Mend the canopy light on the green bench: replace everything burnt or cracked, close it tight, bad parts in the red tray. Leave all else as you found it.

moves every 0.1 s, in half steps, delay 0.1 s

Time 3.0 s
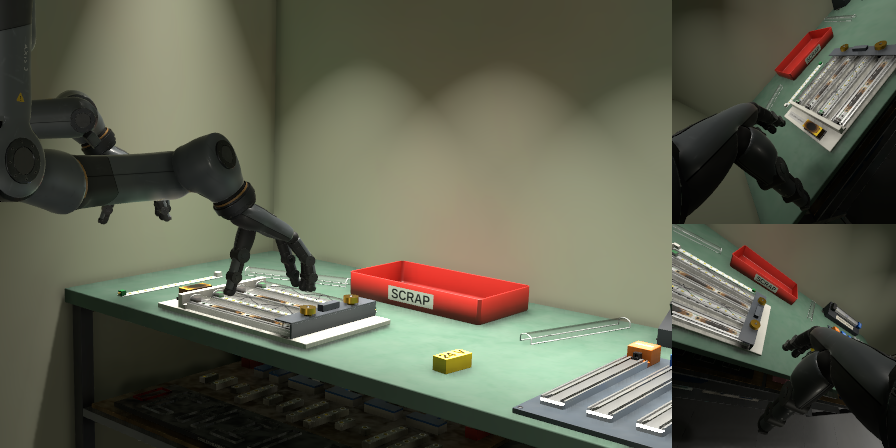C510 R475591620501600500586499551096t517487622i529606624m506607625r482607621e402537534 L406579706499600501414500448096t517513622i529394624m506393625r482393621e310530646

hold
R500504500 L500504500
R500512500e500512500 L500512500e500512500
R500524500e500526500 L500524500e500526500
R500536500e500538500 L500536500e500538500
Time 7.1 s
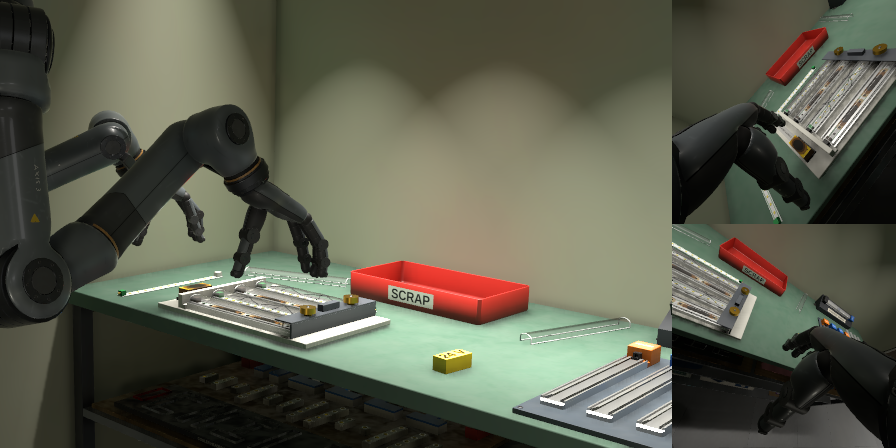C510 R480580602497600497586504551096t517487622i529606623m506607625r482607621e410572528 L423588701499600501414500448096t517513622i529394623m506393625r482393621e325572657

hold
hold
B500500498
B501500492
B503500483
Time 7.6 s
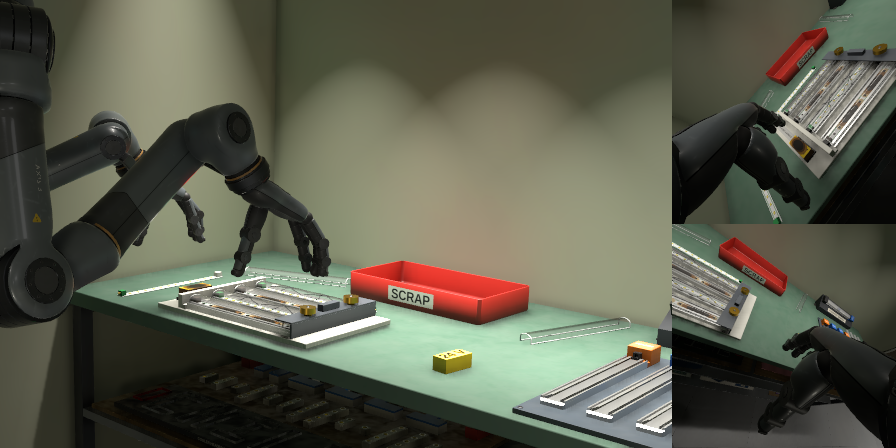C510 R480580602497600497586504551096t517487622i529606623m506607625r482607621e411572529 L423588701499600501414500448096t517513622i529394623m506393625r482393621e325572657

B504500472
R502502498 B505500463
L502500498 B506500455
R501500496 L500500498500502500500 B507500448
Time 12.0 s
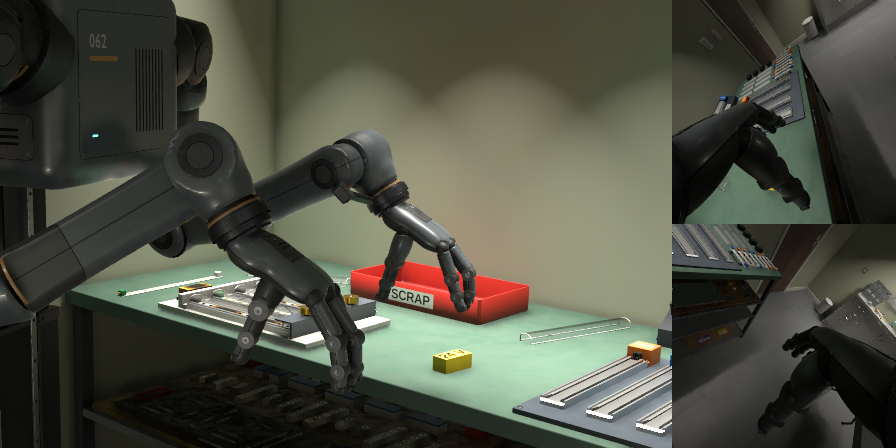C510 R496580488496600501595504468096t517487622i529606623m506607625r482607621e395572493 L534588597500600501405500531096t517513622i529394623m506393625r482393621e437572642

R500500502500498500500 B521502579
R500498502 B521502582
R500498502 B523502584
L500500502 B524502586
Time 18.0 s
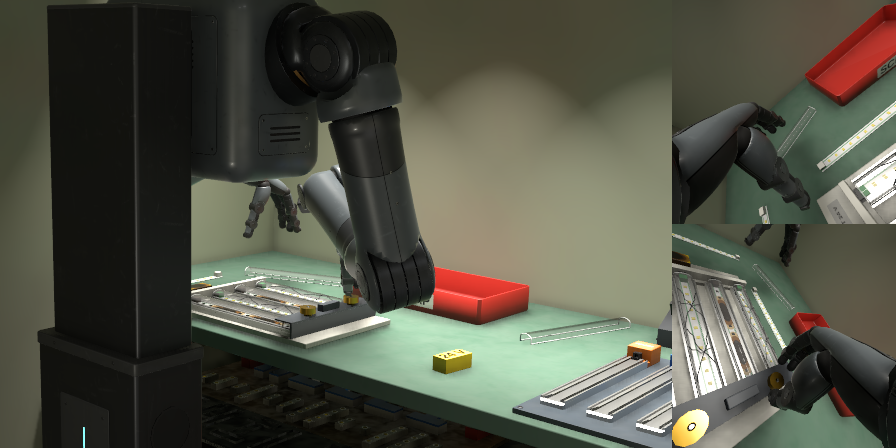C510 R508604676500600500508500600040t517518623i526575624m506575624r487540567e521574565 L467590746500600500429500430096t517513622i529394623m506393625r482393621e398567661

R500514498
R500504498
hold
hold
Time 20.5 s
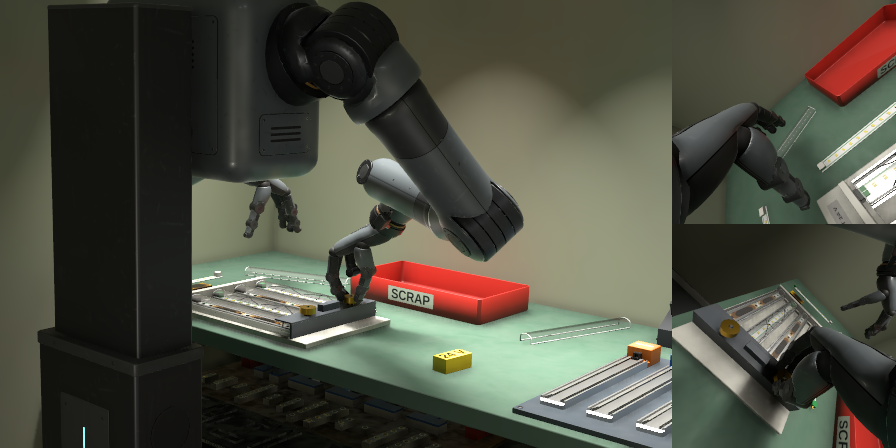C510 R509607676501600501412500547015t517532622i525562624m506565624r487542557e551556580 L467590746500600500429500430096t517513622i529394623m506393625r482393621e398567661

R498500498500464500500t506538480i499482493m500478490
R496500498500480500500t506537481m500479490
Rt506535483i499484494m500480491
hold
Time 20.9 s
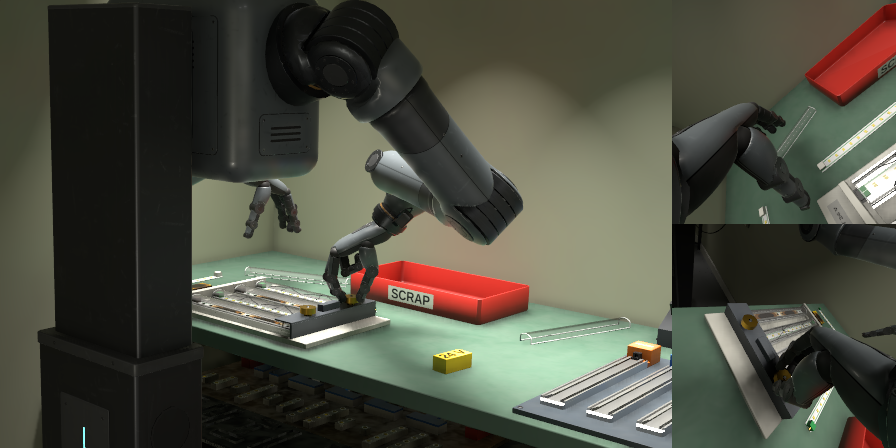C510 R509607676501600501402500520016t516531622i525562624m506565624r486542556e551553587 L467591746500600500429500430096t517513622i529394623m506393625r482393621e398567661

Rt505534484m500481491
Rt505533484i499485494
Rt502518494i499492497m500490496
Rt500501500i500499500m500499500
Rt500499500i500501500m500501500
Rt500499500i500502500m500502500
Rt501500499i500503500m500502500
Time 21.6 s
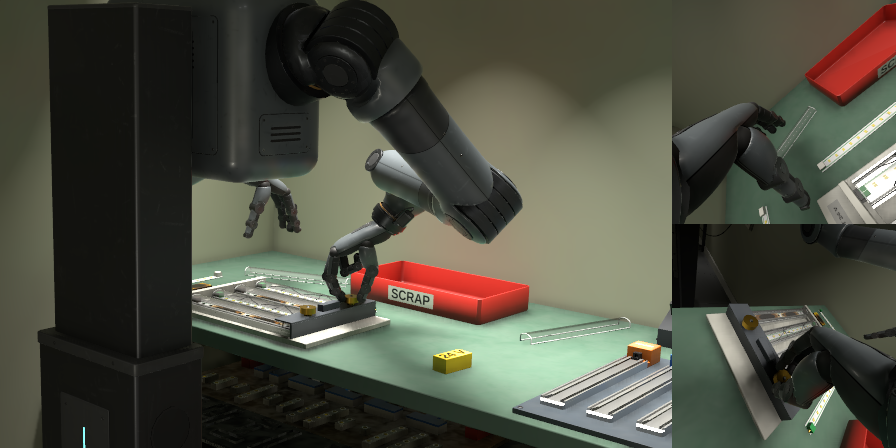C510 R509607676500600501402500519019t516528623i525563624m506566625r486542556e551553588 L467591746500600500429500430096t517513622i529394623m506393625r482393621e398567661

Rt501499499i500503500m500503500
Rt501491500i501509501m500508500r500499504
Rt501488501i501510501m500509500r500498506
Rt500490501m500506500r500498508
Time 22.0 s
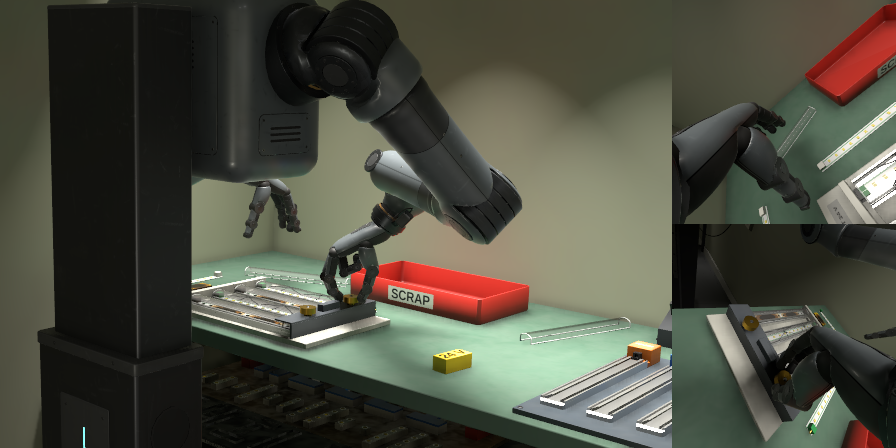C510 R509607675500600500402500519027t517525622i525567624m506570625r487542557e551553588 L467590746500600500429500430096t517513622i529394623m506393625r482393621e398567661

Rt500496501
Ri500502500r500500504
Rt500501500
Rr500500502
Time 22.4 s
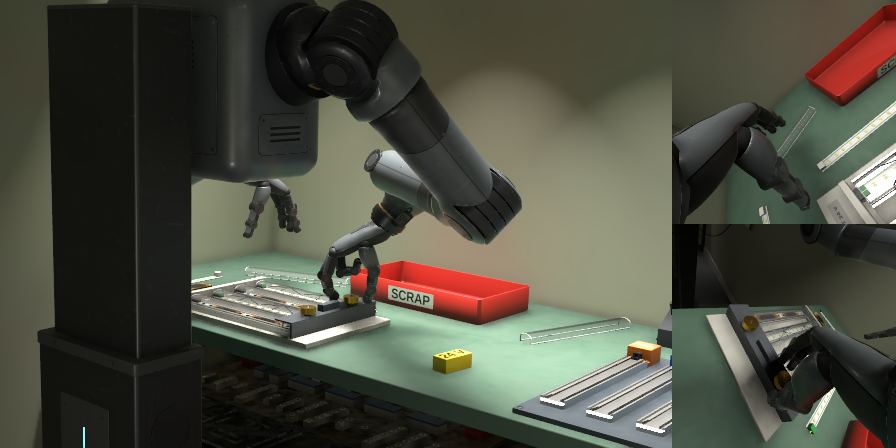C510 R509607675500600500402500519043t517516624i526575625m506576625r487540565e551553588 L467590746500600500429500430096t517513622i529394623m506393625r482393621e398567661

Rt500501500
R500500500500502500500
R500500500500508500500
R502500500500518500500
R500500502500532500500
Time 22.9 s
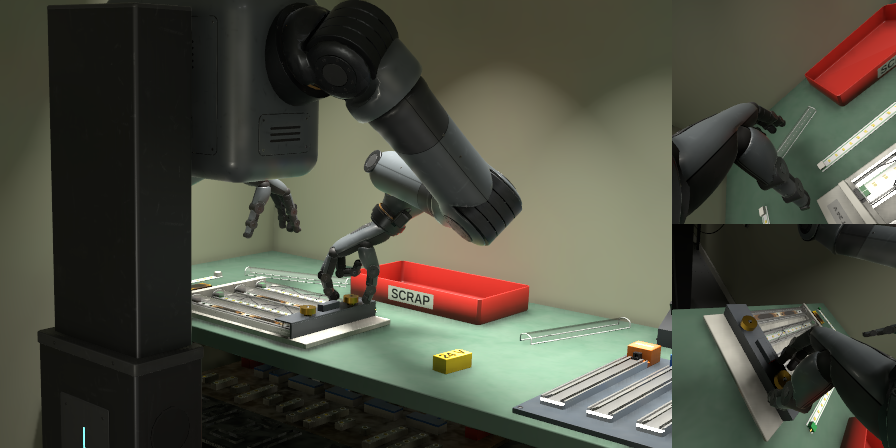C510 R509607675500600500403500524042t517517624i526576625m506576625r487540567e551554587 L467591746500600500429500430096t517513622i529394623m506393625r482393621e398567661

R500500502500542500500
R500500500500548500500
R500500500500548500500
R500500502500546500500
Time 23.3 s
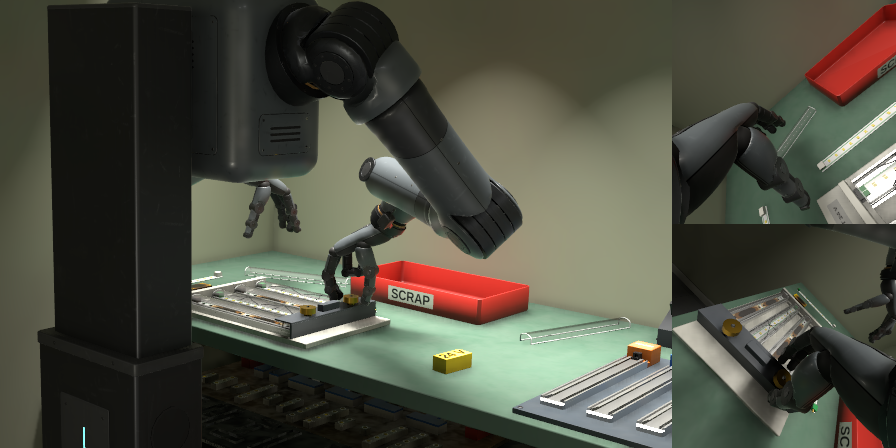C510 R509607676500600500415500553042t517517624i526576625m506576625r487540567e550557580 L467590746500600500429500430096t517513622i529394623m506393625r482393621e398567661

R500500502500536500500
R500500500500524500500
R498500514500514500500
R497500538
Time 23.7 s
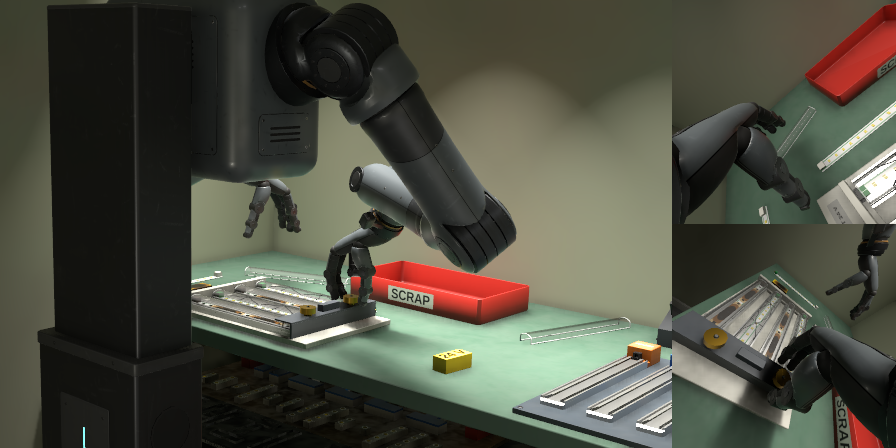C510 R509607676500600500430500571042t517517624i526576625m506576625r487540567e547560574 L467590746500600500429500430096t517513622i529394623m506393625r482393621e398567661

R491500551
R482500544
R466500528
R455498508t501506500
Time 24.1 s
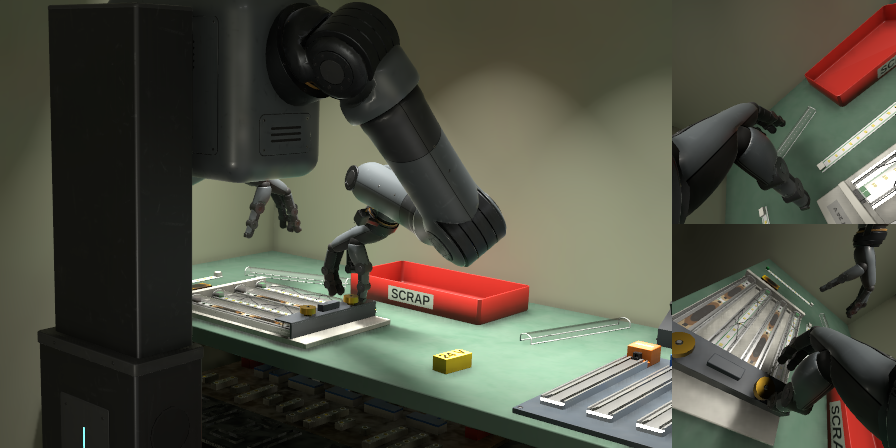C510 R507607685500600500431500572047t515513624i526576625m506576625r487540567e545560582 L467591746500600500429500430096t517513622i529394623m506393625r482393621e398567661

R456498484t503507500
R469500462t507506500
R492502451500500500500t508501500
R518502456t506497500
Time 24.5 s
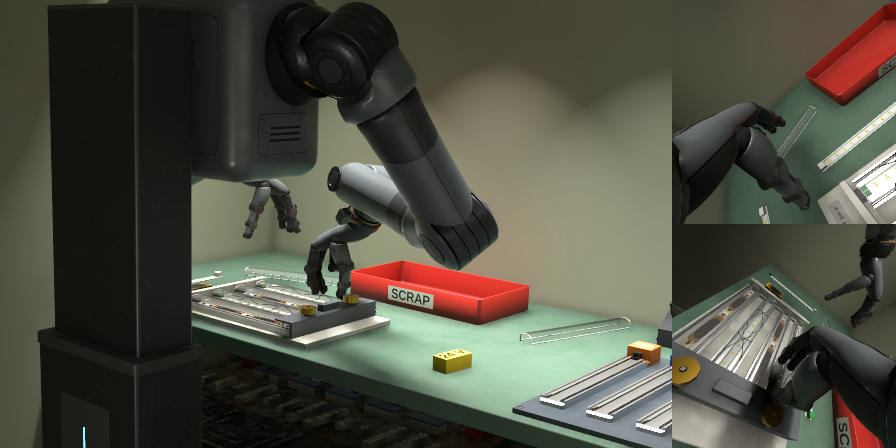C510 R499607683500600500430500572035t516524623i526576625m506576625r487540567e543562582 L467591747500600500429500430096t517513622i529394623m506393625r482393621e398567661

R534502472t503494500
R541502493t500493501
R536502515t498493501
R526500530t495495501
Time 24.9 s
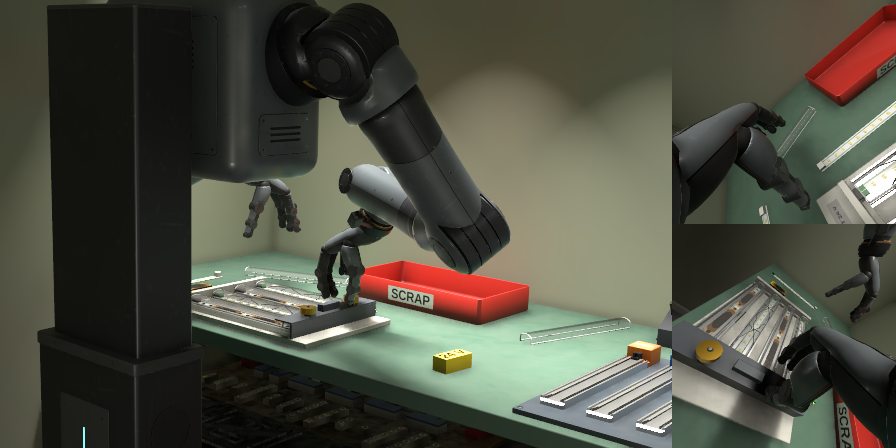C510 R506607678500600500431500572041t523518623i526576625m506576625r487540567e546561576 L467590746500600500429501430096t517513622i529394623m506393625r482393621e398567661

R507500537t494499500
R487500539t494502499
R470498528t496506499
R456496511t499508499
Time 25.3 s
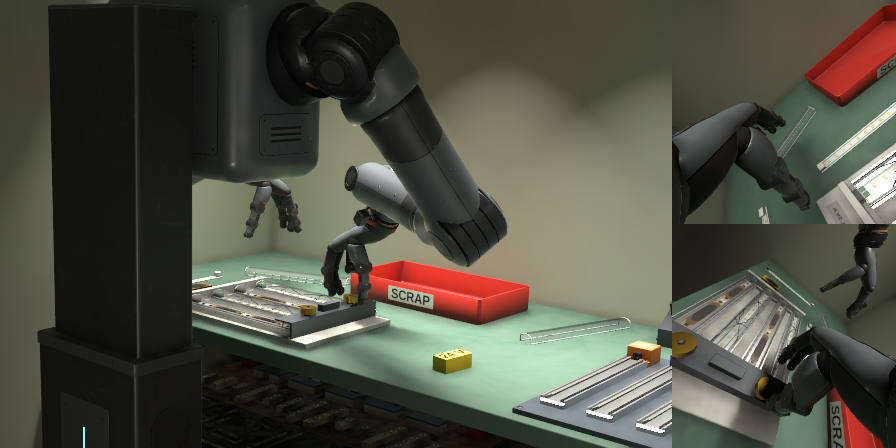C510 R507607685500600500431500572049t515510624i526576625m506576625r487540567e545560582 L467590746500600500429500430096t517513622i529394623m506393625r482393621e398567661

R455498486t502509500
R466500463t506509500
R490502452t509504501
R516502454t508498501
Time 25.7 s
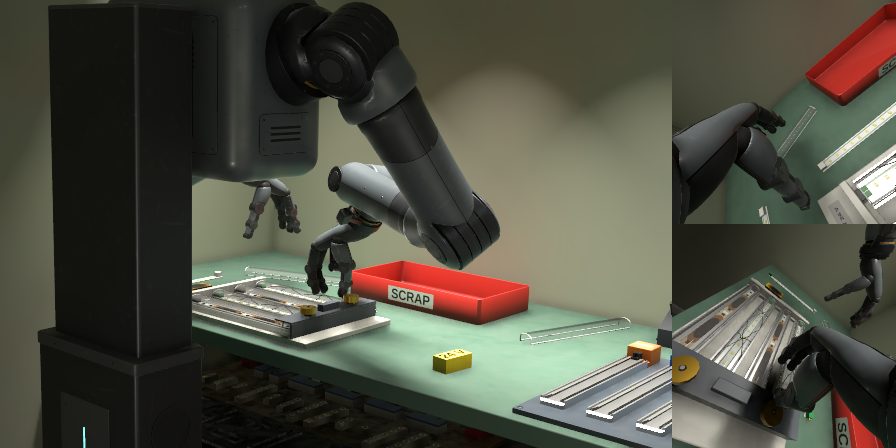C510 R499607683500600500430500571035t513525622i526576625m506576625r487540567e543561582 L467591747500600500429500430096t517513622i529394623m506393625r482393621e398567661

R534502470t505494501
R543504493t502491502
R541504513t499490501 L504502502
R528502530t495491501 L500502502
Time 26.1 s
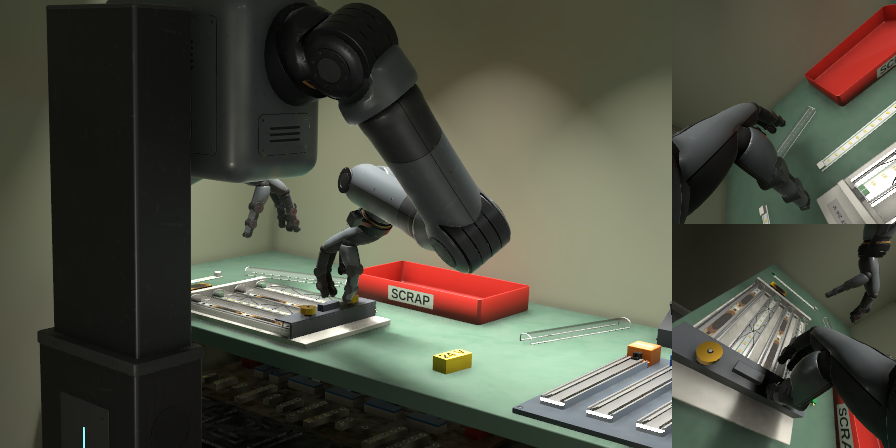C510 R505607678500600500430500572038t524521624i526576625m506576625r487540567e546561576 L467590746500600500429501430096t517513622i529394623m506393625r482393621e398567661

R509500539t493496500
R489498539t493500500
R468498528t495504500
R454498510t498507500
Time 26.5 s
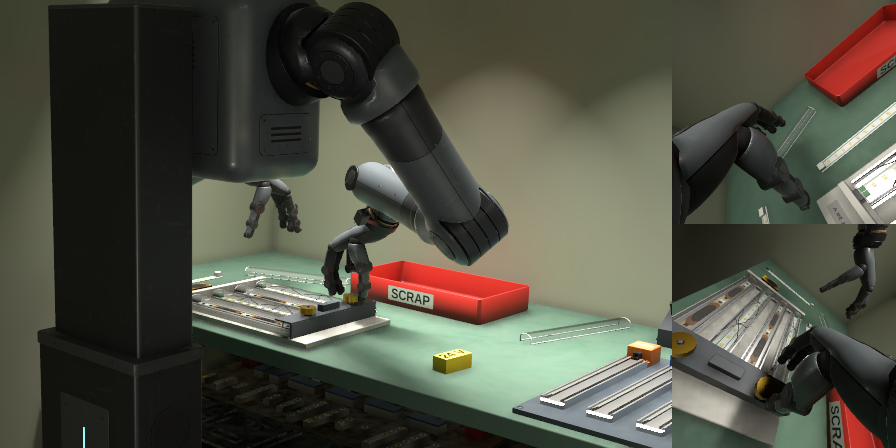C510 R507607685500600500431500572050t515509624i526576625m506576625r487540567e546560582 L467591746500600500429500430096t517513622i529394623m506393625r482393621e398567661

R458498497t502509500
R471498492t506510500
R487500492t509507500
Rt509504500
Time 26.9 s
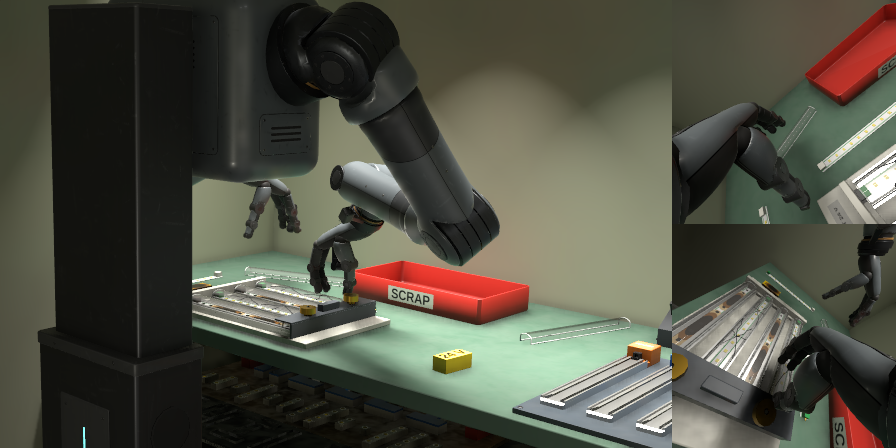C510 R501607686500600500430500572041t512519623i526576625m506576625r487540567e543560585 L467591747500600500429500430096t517513622i529394623m506393625r482393621e398567661

Rt507502500
Rt502498500 L502500500
Rt499497500
R502502500
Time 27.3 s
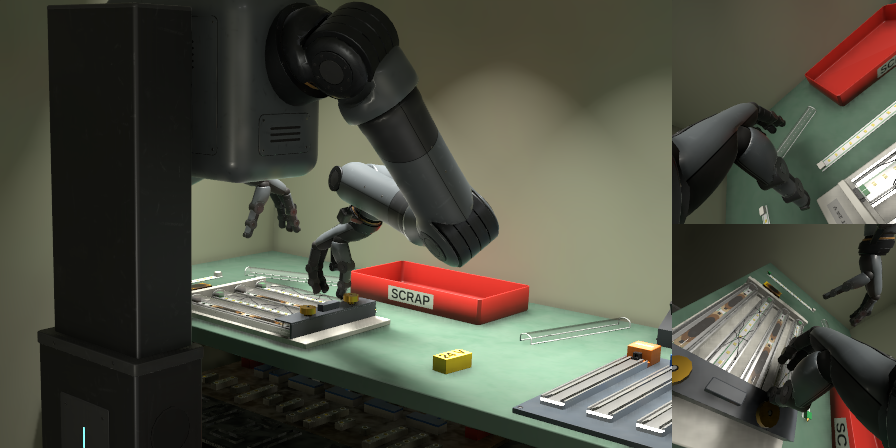C510 R500607686500600500430500572039t519521623i526576625m506576625r487540567e543561584 L467590746500600500429500430096t517513622i529394623m506393625r482393621e398567661

Rt497497500
Rt497496501
hold
Rt497495501
R502502496t497495500
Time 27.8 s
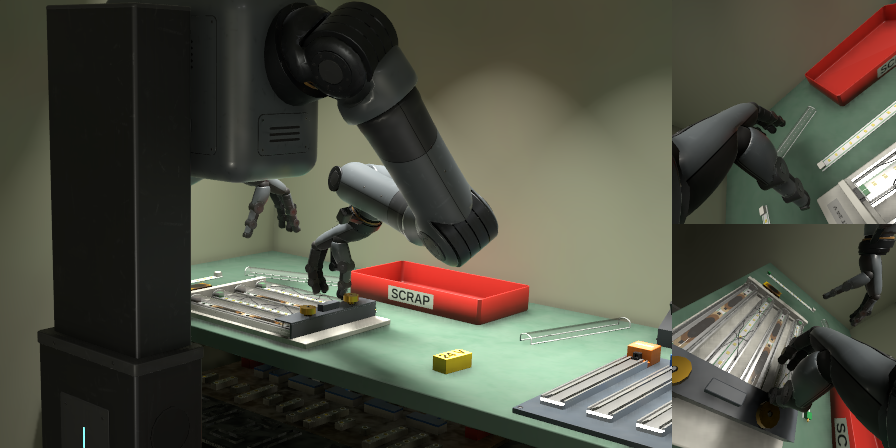C510 R500607686500600500430500572039t518520624i526576625m506576625r487540567e543561584 L467590746500600500429501430096t517513622i529394623m506393625r482393621e398567661

R501502480t497494500
R501500462
R512502457t500491500
R529504463t500488500
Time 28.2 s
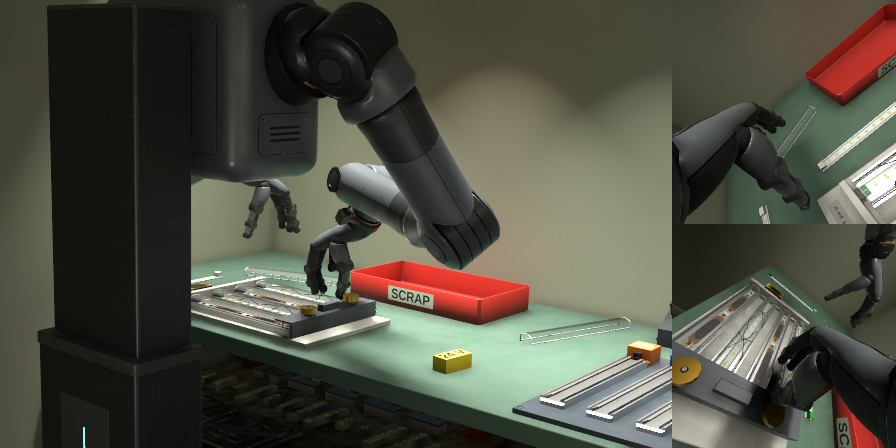C510 R499607682500600500430500572036t515524623i526576625m506576625r487540567e544561581 L467591747500600500429500430096t517513622i529394623m506393625r482393621e398567661

R543504481t499486500
R546502504t497488500
R535500525t497494500
R516500534t500503501
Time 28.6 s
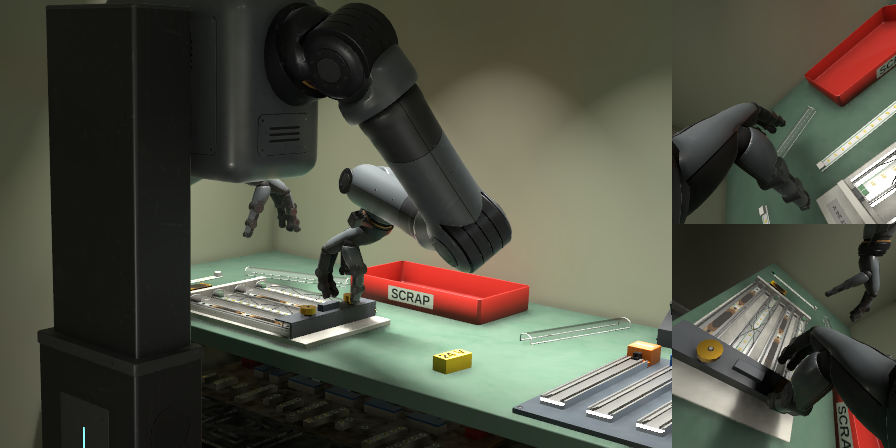C510 R506607678500600500431500572047t517512623i526576625m506576625r487540567e547561577 L467590746500600500429501430096t517513622i529394623m506393625r482393621e398567661

R493498537t501506500
R476498531t501506500
R464498516t501505500
R456498498t502507500
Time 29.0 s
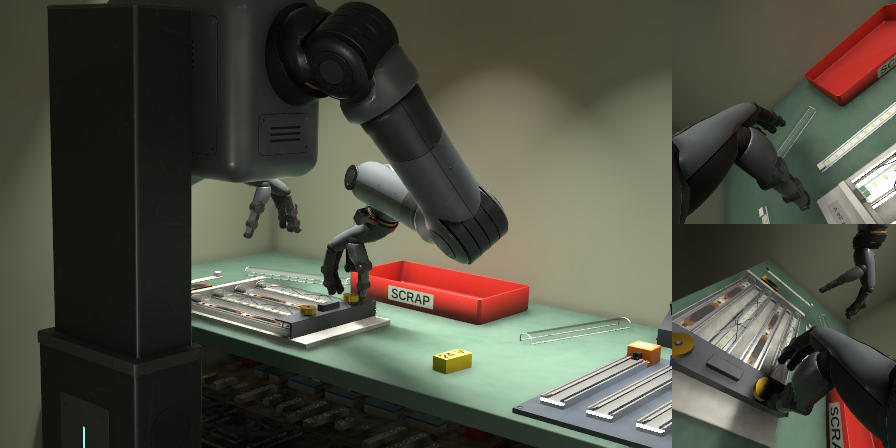C510 R507607685500600500430500572047t515512624i526576625m506576625r487540567e546559583 L467591746500600500429500430096t517513622i529394623m506393625r482393621e398567661

R461498475t505507500 L498500500
R475500457t509505500
R502502450t509499501
R525504459t506495501
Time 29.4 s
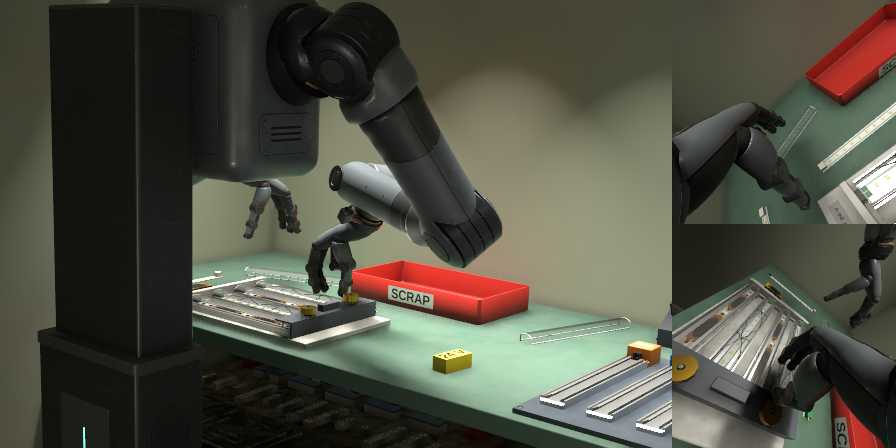C510 R500606683500600500430500571035t515524622i526576625m506576625r487540567e544561582 L467591747500600500429500430096t517513622i529394623m506393625r482393621e398567661

R541504481t502493501
R544504504t499492501
R531502524t498494501 L502502502
R517500537t495496501
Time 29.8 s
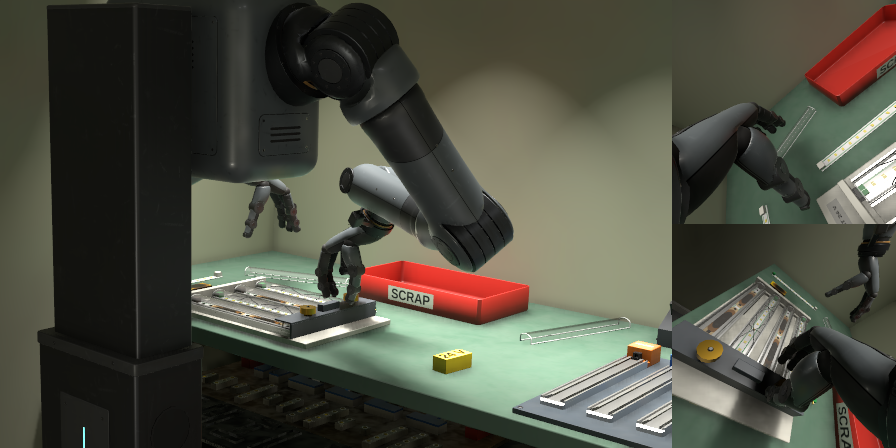C510 R506607678500600500430500572041t523519624i526576625m506576625r487540567e547560577 L467590746500600500429501430096t517513622i529394623m506393625r482393621e398567661

R495498538t495500500
R478498531t496503499
R462498515t498505499
R454498498t501507499
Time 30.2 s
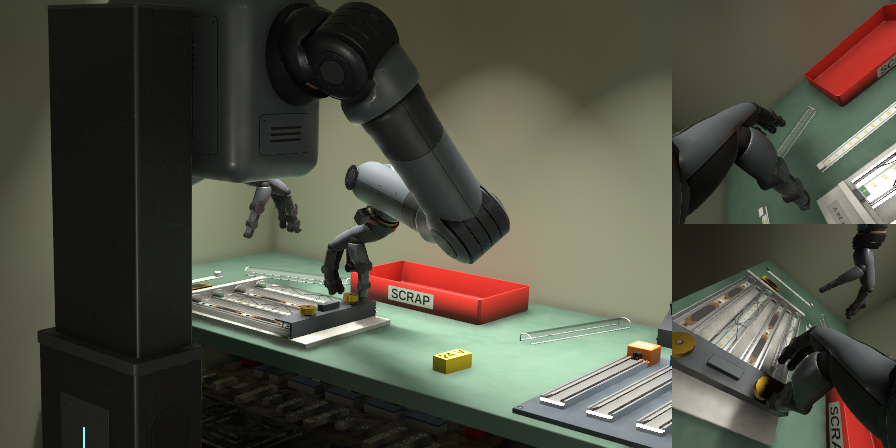C510 R507607685500600500430500572048t515511624i526576625m506576625r487540567e546559583 L467591746500600500429500430096t517513622i529394623m506393625r482393621e398567661

R461498475t504509500
R473498456t509508500
R496502449t511501501
R524504457t508494502
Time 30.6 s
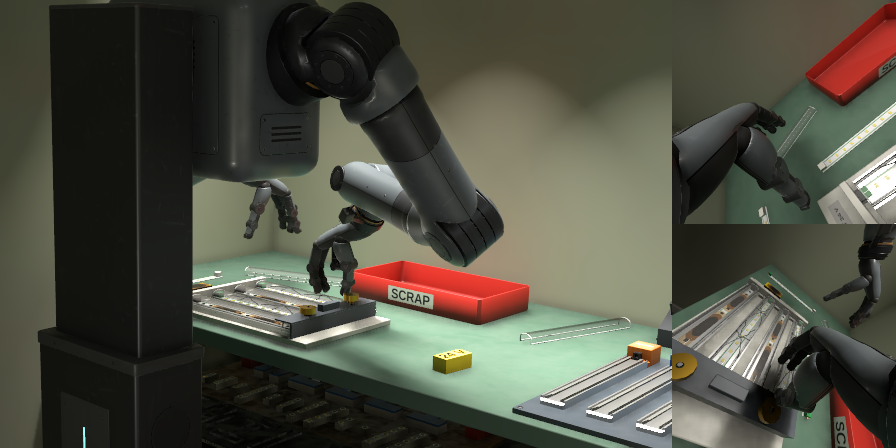C510 R500606683500600501430500571034t512525622i526576625m506576625r487540567e544561582 L467591747500600500429500430096t517513622i529394623m506393625r482393621e398567661

R541504479t504492502e509500475
R544504504t500490501
R533502522t498494500
R516500534t497497500
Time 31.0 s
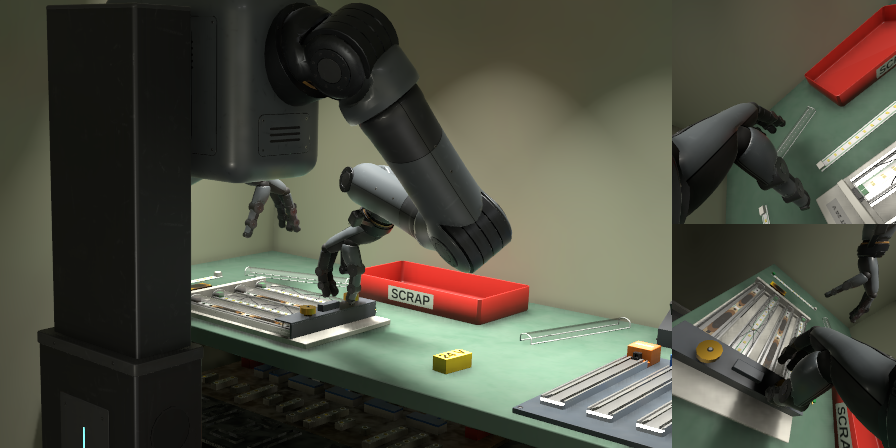C510 R506607678500600500430500572042t522518624i526576625m506576625r487540567e546561577 L467590746500600500429501430096t517513622i529394623m506393625r482393621e398567661

R493498537t497500500
R476498531t497502500
R462498515t499504500
R454500496t501506500
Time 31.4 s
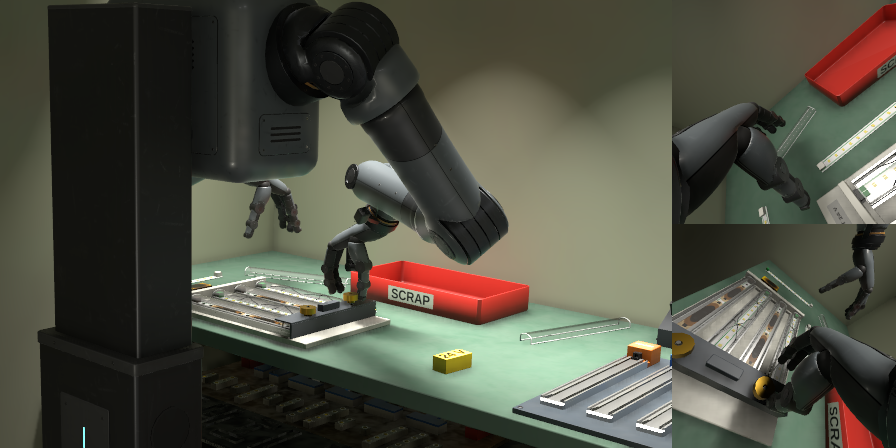C510 R507607686500600500430500572047t516512624i526576625m506576625r487540567e545559583 L467591746500600500429500430096t517513622i529394623m506393625r482393621e398567661

R463502473t504506500
R480502455t507504500
R506502452t506498500
R527502461t503494501
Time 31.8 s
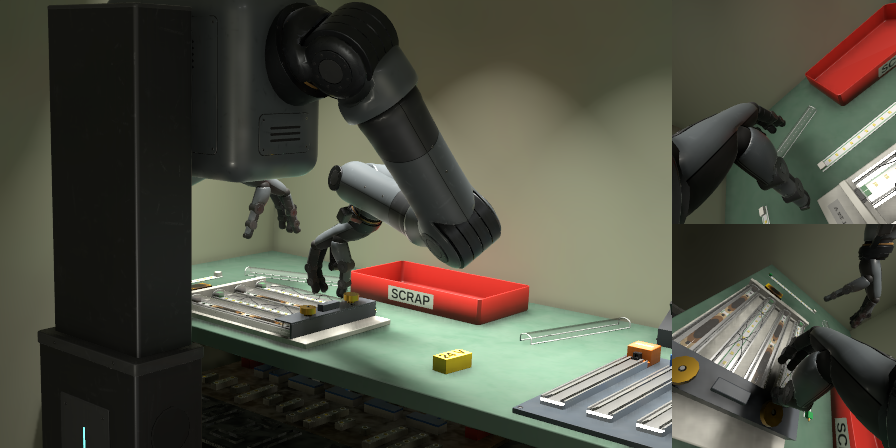C510 R499606683500600500430500571035t516524623i526576625m506576625r487540567e544561581 L467591747500600500429500430096t517513622i529394623m506393625r482393621e398567661

R540502483t500493501
R540502501500502500500t499495500
R531502498500506500500t498497500
R518504486500510500500t498499500
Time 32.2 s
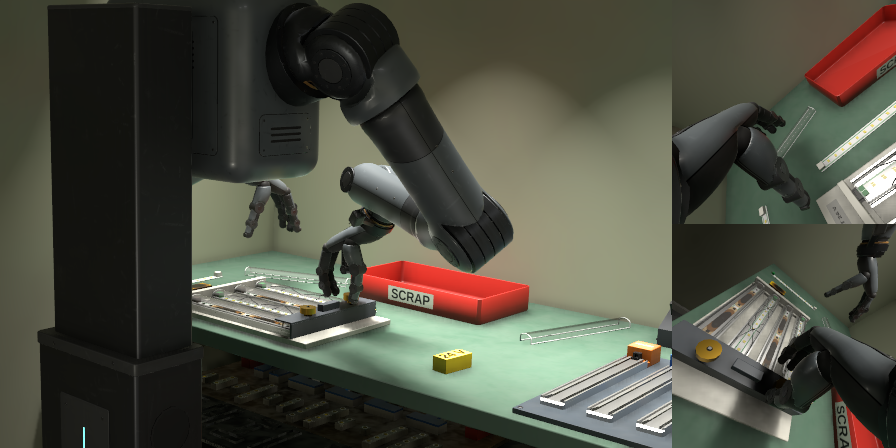C510 R506606678500600501431500572043t520516624i526576625m506576625r487540567e547561576 L467590746500600500429500430096t517513622i529394623m506393625r482393621e398567661

R508502485500508500500t498501500
hold
R502500498
hold
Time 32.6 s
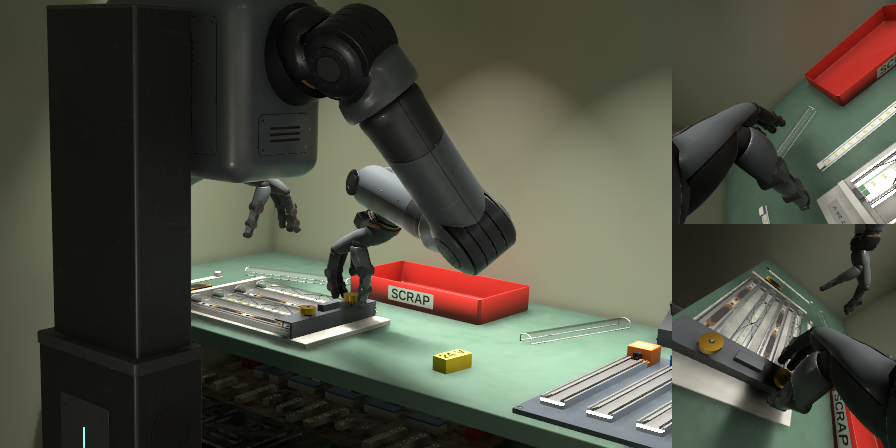C510 R509607676500600501434500575043t517516624i526576625m506576625r487540567e547561573 L467590746500600500429501430096t517513622i529394623m506393625r482393621e398567661

hold
hold
R498498498
hold
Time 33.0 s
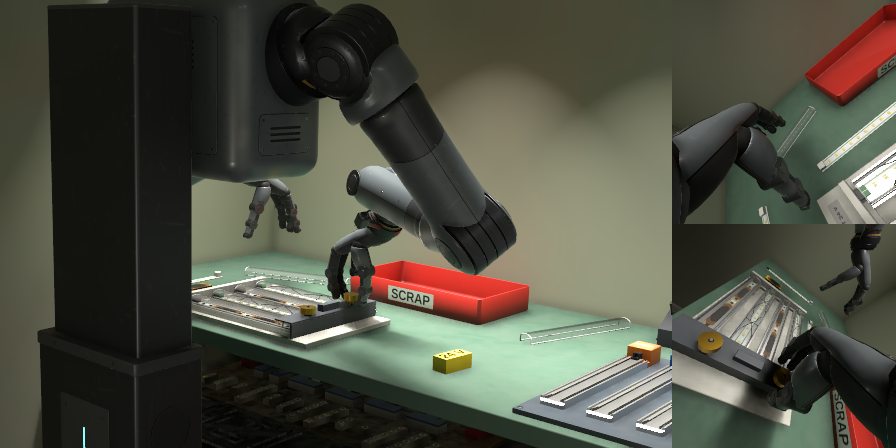C510 R509607676500600500434500575042t517517624i526576625m506576625r487540567e547561573 L467591746500600500429500430096t517513622i529394623m506393625r482393621e398567661

hold
hold
Rt500505500i499495500m500495500
hold
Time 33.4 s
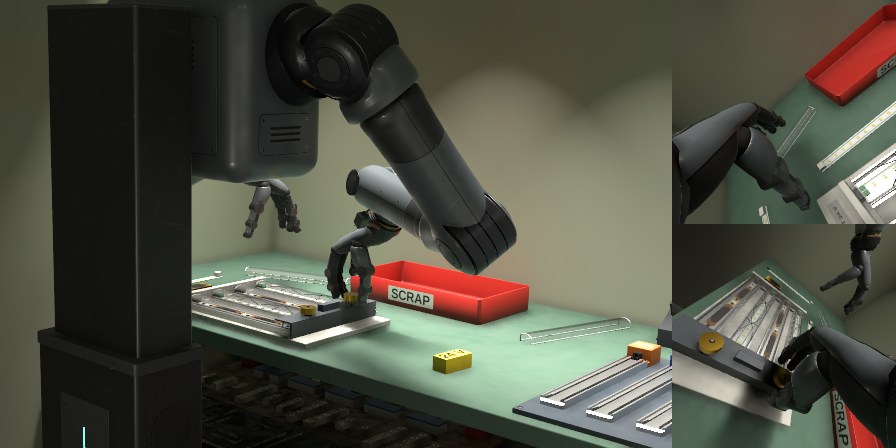C510 R509607676500600500434500575042t517517624i526576625m506576625r487540567e547561573 L467591746500600500429500430096t517513622i529394623m506393625r482393621e398567661

Rt500505500i499494500m500495500
Rt500504500i499494500m500495500
Rt500504500i499494500m500495500
Rt499504500i499494500m500495500
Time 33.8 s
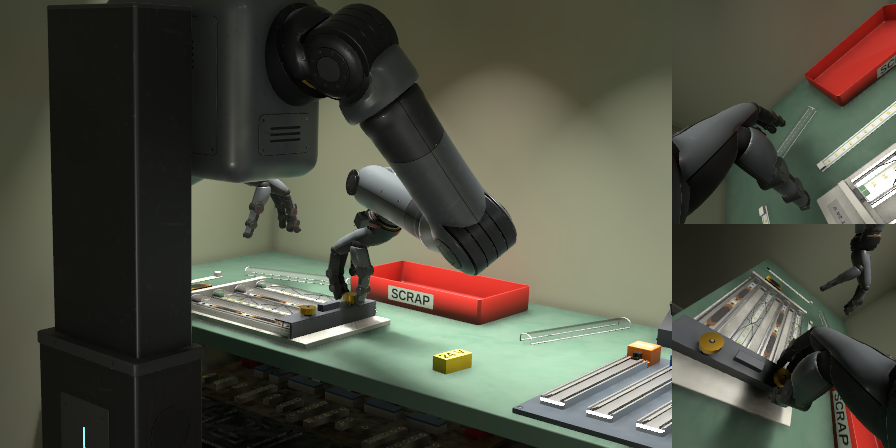C510 R509607676500600501434500575031t517522624i526569625m506570625r487540567e547561573 L467590746500600500429500430096t517513622i529394623m506393625r482393621e398567661

Rt499505500i499494500m500495500
Rt500505500i499494500m500495500
R500500500t500505500i500499500m500500499
Rt501503499i500496499m500497499
